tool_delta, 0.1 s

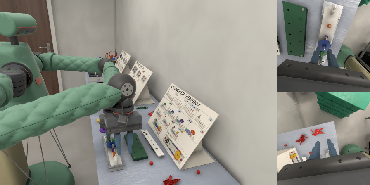R -36 391 472, 5 98 -17, -95 0 -31, 25. L -120 533 738, 0 100 0, -95 0 -30, 25. Base. Camera 613, 1 37 93, 100 -3 0

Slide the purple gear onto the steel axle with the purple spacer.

R487500500500500500507 L488499452500500500500 B500500500
